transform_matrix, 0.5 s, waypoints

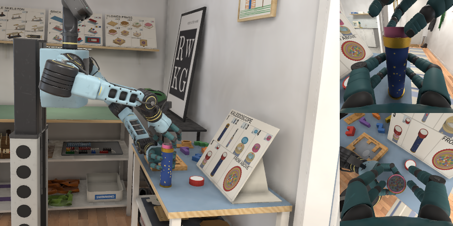R 455 -251 177, 48 47 -74, 70 -71 0, 49, tips 19 -33 131, 19 32 131, -19 32 131, -19 -32 131. L 448 -255 90, 31 -95 -4, -95 -31 0, 35, tips 19 26 130, 19 -25 131, -19 -25 130, -19 26 131. Camera 280 -1559 501, 13 98 -17, 99 -12 5
right matrix: 0.526 0.702 0.480 0.455 0.517 -0.712 0.475 -0.251 0.675 -0.001 -0.737 0.177; gripper: 0.049; thumb: 0.019 -0.033 0.131; index: 0.019 0.032 0.131; middle: -0.019 0.032 0.131; ring: -0.019 -0.032 0.131
left matrix: 0.012 -0.952 0.306 0.448 -0.034 -0.306 -0.951 -0.255 0.999 0.001 -0.036 0.090; gripper: 0.035; thumb: 0.019 0.026 0.130; index: 0.019 -0.025 0.131; middle: -0.019 -0.025 0.130; ring: -0.019 0.026 0.131

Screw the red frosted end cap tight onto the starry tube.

right matrix: 0.478 0.757 0.446 0.465 0.618 -0.651 0.441 -0.252 0.624 0.065 -0.779 0.209; gripper: 0.062; thumb: 0.019 -0.039 0.131; index: 0.019 0.039 0.131; middle: -0.019 0.039 0.131; ring: -0.019 -0.039 0.131
left matrix: 0.011 -0.952 0.305 0.448 -0.033 -0.306 -0.952 -0.255 0.999 0.001 -0.035 0.090; gripper: 0.020; thumb: 0.019 0.005 0.123; index: 0.019 0.009 0.115; middle: -0.019 0.009 0.114; ring: -0.019 -0.009 0.115
